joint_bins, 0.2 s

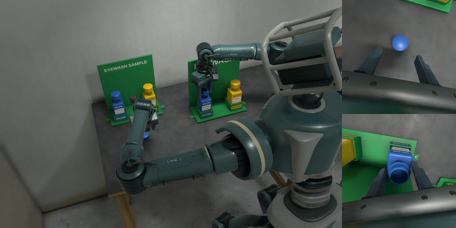R joints 92 5 -86 69 -89 95 -124, 508 21 133, -1 0 -100, -14 99 0, 52. L joints 72 71 -74 108 -106 68 25, 503 335 84, 41 -10 -91, -23 -97 0, 69. Torso joints 327. Base. Camera -393 670 997, 66 -35 -66, -51 -86 -6

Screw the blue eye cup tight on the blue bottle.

128 128 128 128 128 127 44 120 128 128 128 128 128 128 128 160 128 128 128 128
